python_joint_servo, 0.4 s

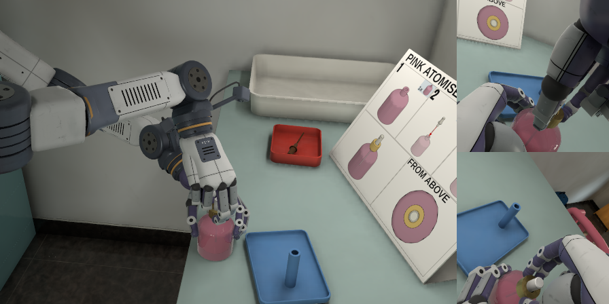R joints 84 -9 -96 45 -125 97 -67, 669 19 894, 0 1 -100, 53 -85 -1, 20, tips 13 28 124, 24 64 125, 6 63 125, -10 40 60, -21 40 54. L joints 37 24 -45 80 57 -26 55, 668 18 847, 11 -87 -47, -99 -13 0, 58, tips 16 -12 124, 23 -84 125, 7 -85 125, -10 -43 56, -22 -42 51. Torso joints 668. Camera 729 -658 1449, -6 84 -54, 100 9 4
right.servo_j([1.468, -0.163, -1.671, 0.785, -2.176, 1.688, -1.174])
right.gripper.move(0.020)
right.move_thumb(0.013, 0.028, 0.124)
right.move_index(0.024, 0.064, 0.125)
right.move_middle(0.006, 0.063, 0.125)
right.move_ring(-0.010, 0.040, 0.060)
right.move_little(-0.021, 0.040, 0.054)
left.servo_j([0.637, 0.424, -0.787, 1.398, 0.991, -0.462, 0.958])
left.gripper.move(0.058)
left.move_thumb(0.016, -0.012, 0.124)
left.move_index(0.023, -0.084, 0.125)
left.move_middle(0.007, -0.085, 0.125)
left.move_ring(-0.010, -0.043, 0.056)
left.move_little(-0.022, -0.042, 0.051)
torso.move(0.668)

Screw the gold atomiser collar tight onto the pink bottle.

right.servo_j([1.463, -0.206, -1.670, 0.704, -2.168, 1.716, -1.143])
right.gripper.move(0.032)
right.move_thumb(0.014, 0.021, 0.124)
right.move_index(0.023, 0.072, 0.125)
right.move_middle(0.006, 0.071, 0.125)
right.move_ring(-0.010, 0.040, 0.062)
right.move_little(-0.021, 0.040, 0.056)
left.servo_j([0.635, 0.425, -0.785, 1.401, 0.987, -0.460, 0.959])
left.gripper.move(0.043)
left.move_thumb(0.017, -0.036, 0.120)
left.move_index(0.022, -0.072, 0.124)
left.move_middle(0.007, -0.071, 0.122)
left.move_ring(-0.011, -0.043, 0.056)
left.move_little(-0.021, -0.041, 0.052)
